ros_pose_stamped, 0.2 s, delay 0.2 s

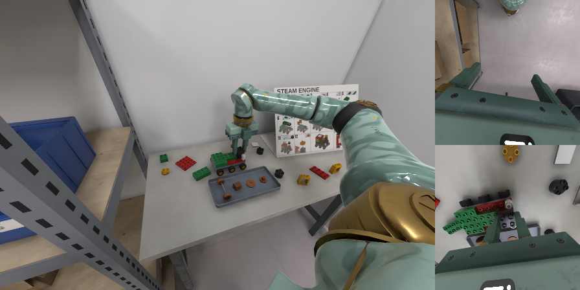R 489 -434 70, 0 0 -100, -38 -93 0, 30. L 224 464 152, 0 -1 -100, -86 50 0, 110. Base. Head -42 36. Camera 204 -58 430, 60 -54 -59, -67 -74 0
right_pose: {position: {x: 0.4888, y: -0.4340, z: 0.0703}, orientation: {x: 0.981, y: -0.192, z: -0.001, w: 0.001}}
right_gripper: {position: 0.0304}
left_pose: {position: {x: 0.2245, y: 0.4637, z: 0.1520}, orientation: {x: 0.498, y: -0.867, z: 0.003, w: 0.004}}
left_gripper: {position: 0.1100}
base: {forward: 0.0000, left: 0.0000, turn_left: 0.000}
head: {pan: -0.733, tilt: 0.627}

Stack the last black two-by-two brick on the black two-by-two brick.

right_pose: {position: {x: 0.4885, y: -0.4345, z: 0.0592}, orientation: {x: 0.982, y: -0.191, z: -0.002, w: 0.001}}
right_gripper: {position: 0.0211}
left_pose: {position: {x: 0.2250, y: 0.4632, z: 0.1521}, orientation: {x: 0.498, y: -0.867, z: 0.002, w: 0.004}}
head: {pan: -0.733, tilt: 0.626}
